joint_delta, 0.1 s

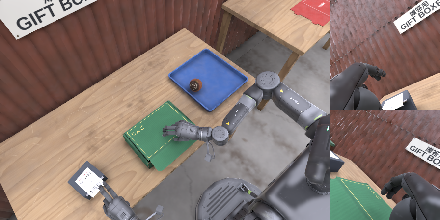R joints 88 12 -104 108 -4 -60 98, 489 157 934, 53 39 -76, 61 45 66, 50, tips 14 15 124, 24 79 126, 6 80 125, -10 40 66, -21 39 60. L joints -18 35 33 115 49 -14 2, 455 493 926, 83 3 -56, -55 -19 -82, 96, tips 15 10 124, 24 -104 125, 6 -105 126, -10 -40 66, -21 -39 60. Torso joints 248. Camera 177 418 1855, 41 -31 -86, -64 -77 -2

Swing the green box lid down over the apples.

R479502495495457499510495t497504500i500500500m500500500r500500500l501500500 L517440515501415508455499t500500500i501500500m500500500r500500500l500499500
